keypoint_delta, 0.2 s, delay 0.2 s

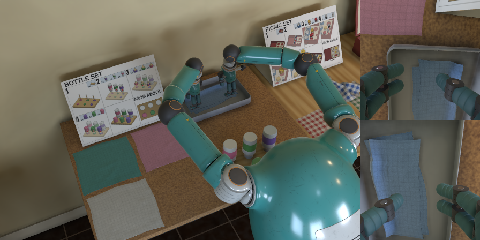R 135 1302 1407, -8 98 17, 43 18 -89, 41, tips 0 -29 146, 12 28 146, -12 28 146. L -24 1302 1333, -9 98 16, -41 -18 89, 40, tips 0 29 146, 12 -28 147, -12 -28 147. Base. Camera 1405, -4 73 68, 100 6 0

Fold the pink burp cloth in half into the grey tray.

R496488449517513472516494460t500500500i500501500m500500500 L485488454516513473516494461t500500500i500500500m500500500
